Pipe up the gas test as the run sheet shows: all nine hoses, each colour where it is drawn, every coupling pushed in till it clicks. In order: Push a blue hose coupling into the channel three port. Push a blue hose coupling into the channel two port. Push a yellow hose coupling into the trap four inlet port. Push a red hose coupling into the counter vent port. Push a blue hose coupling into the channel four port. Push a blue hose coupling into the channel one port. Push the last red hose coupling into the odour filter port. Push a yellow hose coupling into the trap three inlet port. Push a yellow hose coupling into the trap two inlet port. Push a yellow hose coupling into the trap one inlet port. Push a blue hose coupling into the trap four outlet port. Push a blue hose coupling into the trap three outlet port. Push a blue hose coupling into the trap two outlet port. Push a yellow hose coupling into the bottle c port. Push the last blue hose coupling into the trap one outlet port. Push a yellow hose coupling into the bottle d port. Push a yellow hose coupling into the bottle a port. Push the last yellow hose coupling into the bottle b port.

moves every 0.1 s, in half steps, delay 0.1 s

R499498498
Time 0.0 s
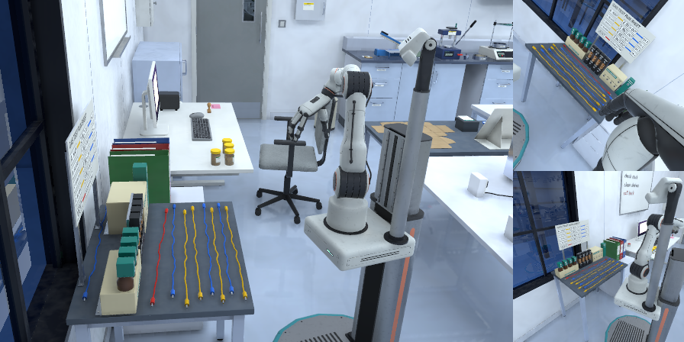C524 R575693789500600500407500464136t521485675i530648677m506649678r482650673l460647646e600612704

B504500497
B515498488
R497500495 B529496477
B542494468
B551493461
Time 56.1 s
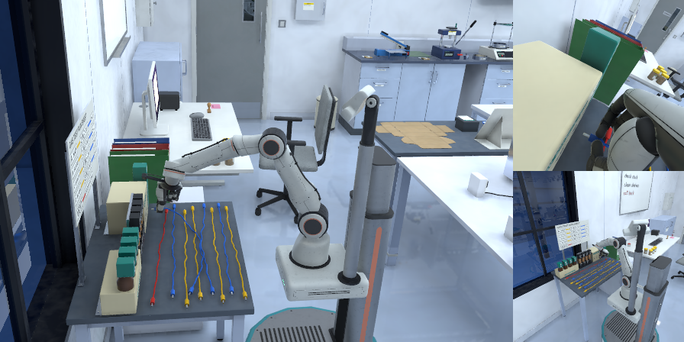C524 R408768744479598498488500599000t525553654i526579657m509565588r486562579l468560572e526669697

R492498498498496508500
R487500499498498508500
R486500497
R486498497
R486496497
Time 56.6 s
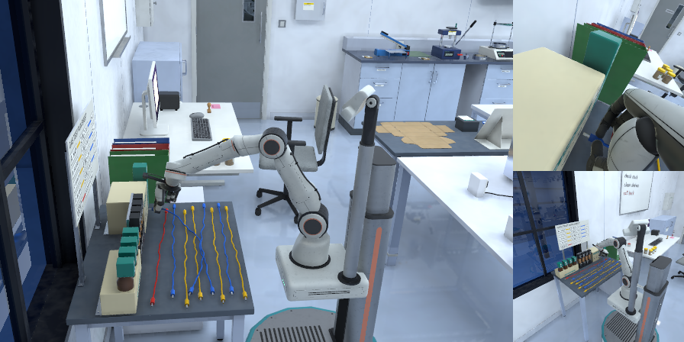C524 R405768743473596496486500599000t525552654i526579657m509565588r486562579l468560572e526668698

R487498499
R493498500
Rt502511494i502491495m500499501r500499500
Rt502513493i502489494
Rt502516491i502487492
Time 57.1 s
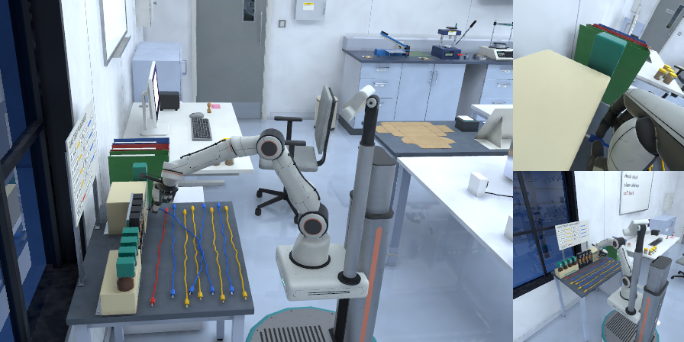C524 R402768743473596496486501599000t525553654i526579657m509565588r486562579l468560572e524670698

Rt503518490i503484491
R499498498t504521488i504481489
R493498497501508502500t504522488i503480488
R488494496501518502500i501479487
R485498495500518500500i504480487
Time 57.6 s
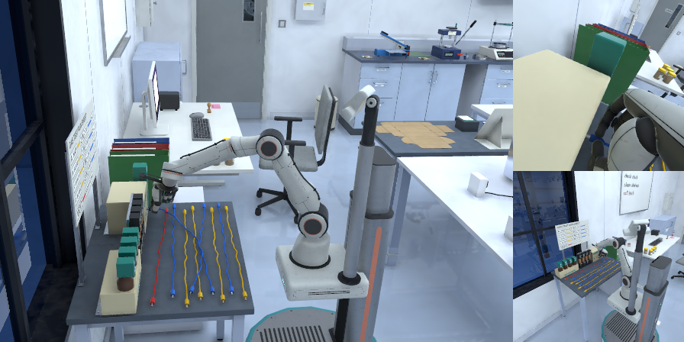C524 R402768743472596497489500599000t524553654i526580657m509564589r486561579l468560572e523670698

R483498496500514500500
R482496498500510500500
R478498500500506500500t505521488i504479486
R477498498
R481498500
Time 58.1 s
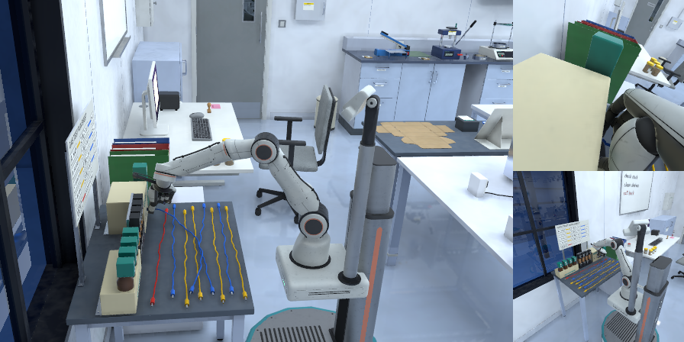C524 R399768742472596500500500600000t522553654i527580657m509564589r486561579l468560572e518674697

R483498499
hold
hold
hold
R493496500t504511495i502489494
R497496499t501500500i500499500
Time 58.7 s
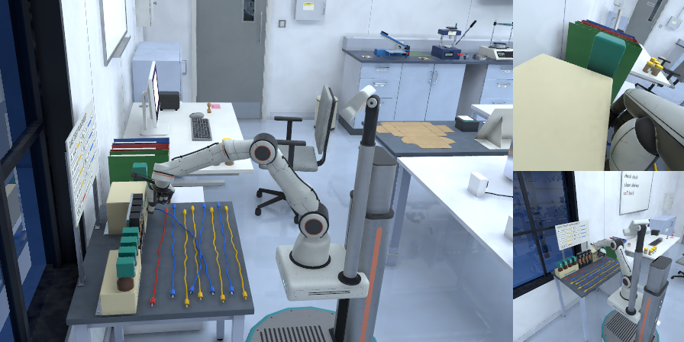C524 R398768742472596500501501600000t519554653i526580657m510564589r486561579l468560572e517674697

R502496499t500499500i500501500
R504496499t500498500i500502500
R507496500t500497500i500502500
R510492501t500497500i500502500
R517478501500502500500i499503500
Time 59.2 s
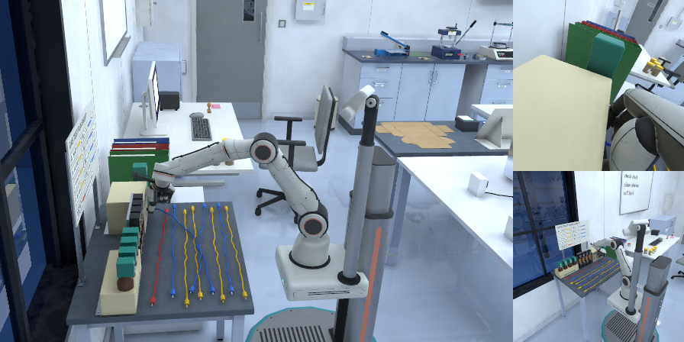C524 R398768742472596500501500600000t519551653i526582657m510564589r486561579l468560572e518673697

R525466503500504500500t502498500i499503499m500499505r500499502l500499502
R539468508499514498500t504498501m500498510r500497509l502496505
R551480512496526498500m500498511r500498506l501498505
R555492515496532501500t503499501m499500509r500496506l501498507
R556500516497536499500m499500503r500497505l501499506
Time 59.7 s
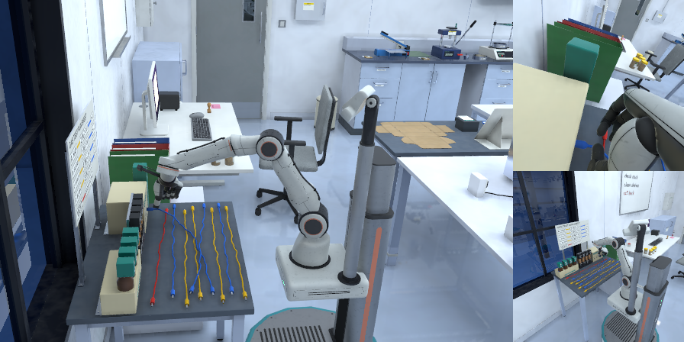C524 R408762744472596502515502599005t522548654i525586657m509561600r486558586l469557577e524670696

R554504517496538498500m500500503l501499506
R553506516493538497500m500500503r500500503l500500503
R550506515494538499500r500501502l500500502
R548506514494538499500r500501502
R538506514494536499500r500501502
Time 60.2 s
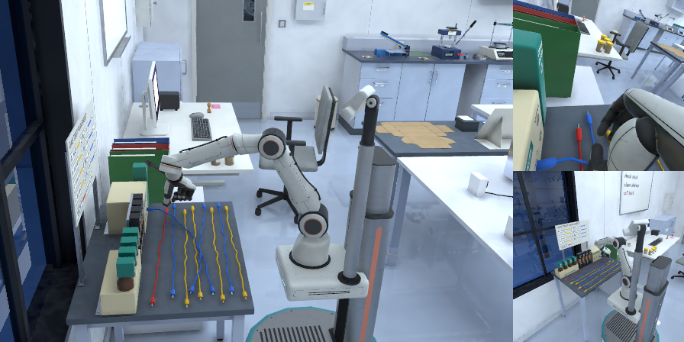C524 R421762748473596507544506589005t524547655i525586657m509561604r486556592l469556584e525669697

R530506514496536501500
R522506512497538499500
R517504511497538499500
R509504511496538501500
R502504511495536503500
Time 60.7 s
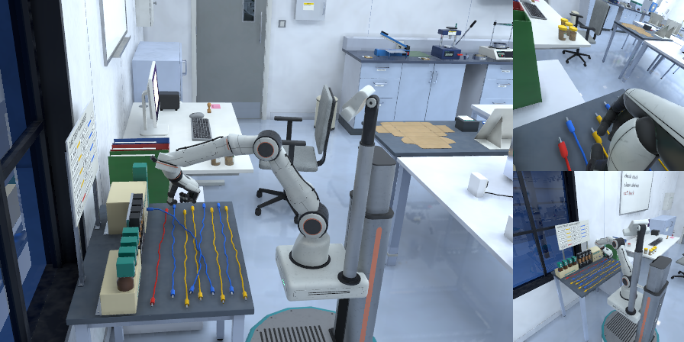C524 R428764752475596513575510566005t524547655i525586657m509561605r486557594l469555585e521672699

R495504510497536502500
R489506509497536502500
R485506507497536502500
R484504508498536504500
R484504508498534504500
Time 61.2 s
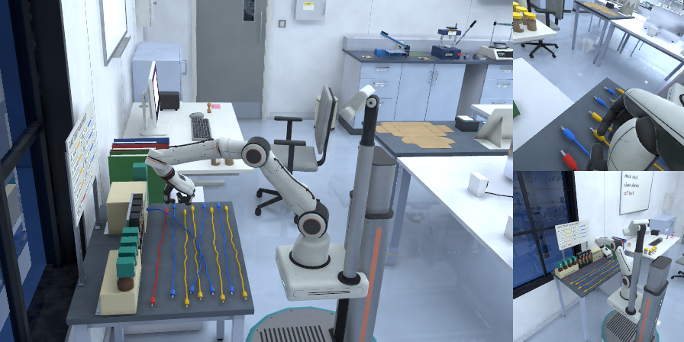C524 R426766755479596518592514535005t524547655i525586657m509561605r486557594l469555585e511680703

R485504507498532504500
R489502505498526504500
R492500503498516504500
R497500502499508503500
hold
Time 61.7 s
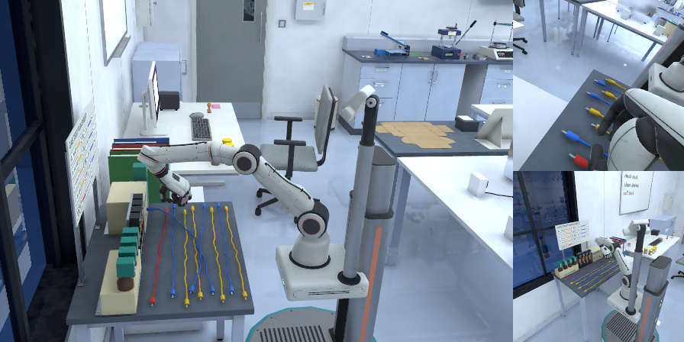C524 R422767757481596522598517512005t524547655i525586657m509561605r486557594l469555585e503690707

hold
hold
R500508514
R496520531
R495530544
R494532547
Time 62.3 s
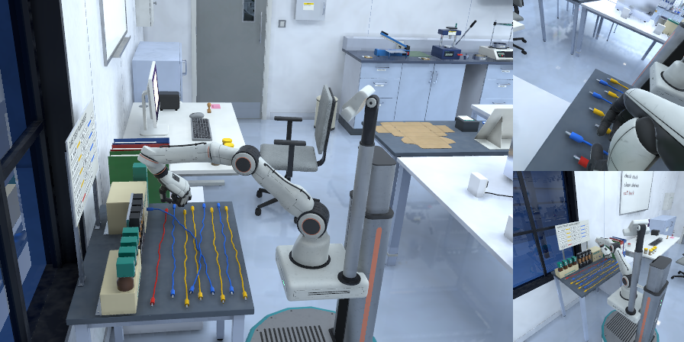C524 R422768759481596522598517512005t524547655i525586657m509561605r486557594l469555585e501692709

R497534535
R499532520501498502500
R498526508
R501518502
R503508498
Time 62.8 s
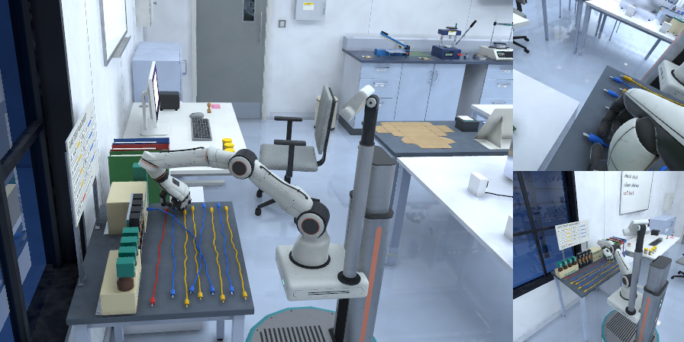C524 R421778768480596522598517512005t524547655i525586657m509561605r486557594l469555585e499697713

R502502499i500500501
hold
hold
Rt500505500i500496501
hold
Rt500504500i500496501
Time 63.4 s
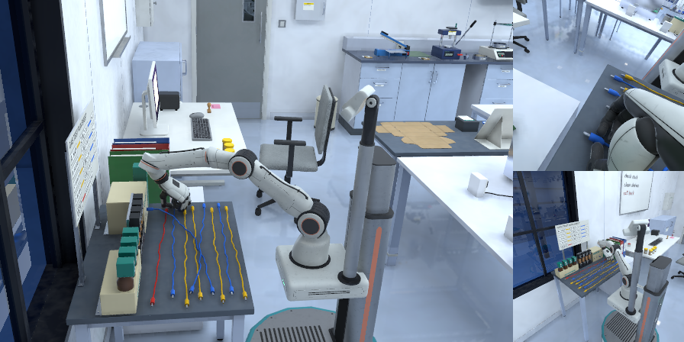C524 R421779768480596522598517513003t524549655i526584656m509561605r486557594l469555585e499697713

R502502499t501499500i500500501
Rt501507496i501493496m500500498r500501498l501500498
Rt502516491i503485491m500500496r500500496l501501496
Rt503521489i504480488m500500495r500500496
Rm500500495r500500496l501501496
